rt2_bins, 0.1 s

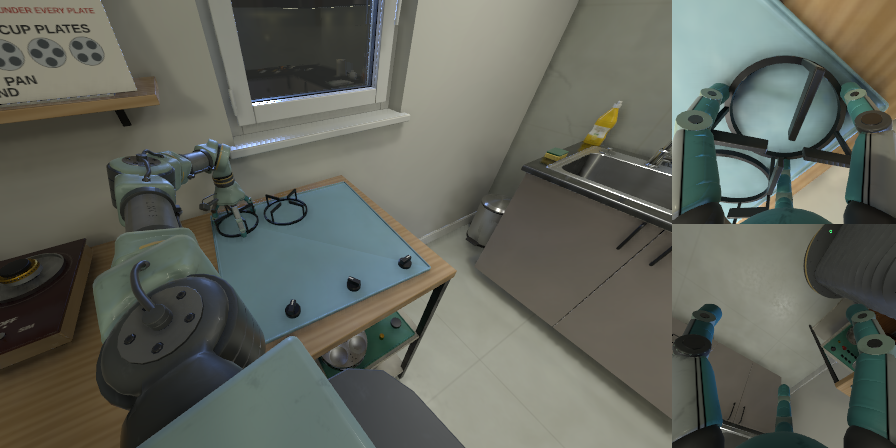R 346 -319 303, 0 0 -100, 0 100 0, 142, tips 0 -82 147, 71 41 147, -71 41 147. L 231 788 21, 0 0 -100, -78 62 0, 132, tips 0 76 149, 64 -37 149, -64 -36 148. Base. Head 50 40. Camera 77 66 558, 49 59 -65, 77 -64 0

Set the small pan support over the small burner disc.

0 128 128 128 128 128 128 0 128 128 128 128 128 128 128 128 128 128 127 135 128 128 128 44 128 128 128 128 128 128 128 128 128 128 128 128 128 128
